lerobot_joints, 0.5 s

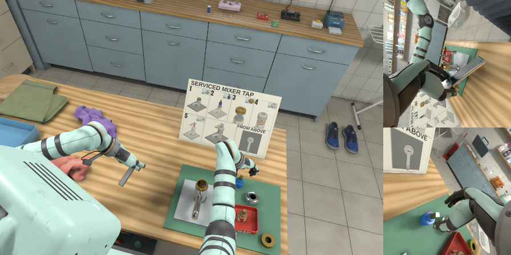R joints 40 9 1 64 9 -110 105, 576 -322 105, -1 -2 -100, 38 -92 2, 50, tips 13 8 105, 18 71 105, 4 70 105. L joints 44 46 -44 112 94 -71 -33, 433 70 211, 41 -10 -91, 24 97 0, 19, tips 10 -21 104, 18 -52 106, 4 -54 106. Torso joints 355. Base. Camera -51 -203 1001, 67 11 -74, 23 -97 6
{"right_j1.pos": 40.4, "right_j2.pos": 9.3, "right_j3.pos": 1.4, "right_j4.pos": 64.4, "right_j5.pos": 9.2, "right_j6.pos": -109.6, "right_j7.pos": 105.2, "right_grip.pos": 62, "right_thumb_x.pos": 12.6, "right_thumb_y.pos": 8.1, "right_thumb_z.pos": 104.7, "right_index_x.pos": 17.6, "right_index_y.pos": 70.6, "right_index_z.pos": 105.1, "right_middle_x.pos": 4.0, "right_middle_y.pos": 70.1, "right_middle_z.pos": 104.7, "left_j1.pos": 44.0, "left_j2.pos": 45.7, "left_j3.pos": -44.1, "left_j4.pos": 112.2, "left_j5.pos": 94.2, "left_j6.pos": -71.2, "left_j7.pos": -33.2, "left_grip.pos": 24, "left_thumb_x.pos": 9.7, "left_thumb_y.pos": -21.1, "left_thumb_z.pos": 104.3, "left_index_x.pos": 17.6, "left_index_y.pos": -52.1, "left_index_z.pos": 105.5, "left_middle_x.pos": 3.7, "left_middle_y.pos": -54.1, "left_middle_z.pos": 105.6, "t1.pos": 355.5, "forward.pos": 0.0, "left.pos": 0.0, "turn_left.pos": 0.0}

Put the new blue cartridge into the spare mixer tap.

{"right_j1.pos": 43.4, "right_j2.pos": 8.0, "right_j3.pos": 3.9, "right_j4.pos": 59.3, "right_j5.pos": 7.5, "right_j6.pos": -110.4, "right_j7.pos": 110.7, "right_grip.pos": 62, "right_thumb_x.pos": 12.8, "right_thumb_y.pos": 7.9, "right_thumb_z.pos": 104.9, "right_index_x.pos": 17.5, "right_index_y.pos": 70.7, "right_index_z.pos": 105.1, "right_middle_x.pos": 3.9, "right_middle_y.pos": 70.1, "right_middle_z.pos": 104.7, "left_j1.pos": 44.0, "left_j2.pos": 45.7, "left_j3.pos": -44.1, "left_j4.pos": 112.2, "left_j5.pos": 94.4, "left_j6.pos": -71.2, "left_j7.pos": -33.2, "left_grip.pos": 6, "left_thumb_x.pos": 18.7, "left_thumb_y.pos": -62.1, "left_thumb_z.pos": 83.3, "left_index_x.pos": 16.3, "left_index_y.pos": -24.0, "left_index_z.pos": 91.2, "left_middle_x.pos": 4.5, "left_middle_y.pos": -39.7, "left_middle_z.pos": 99.4, "t1.pos": 355.5, "forward.pos": 0.1, "left.pos": 0.2, "turn_left.pos": 0.0}
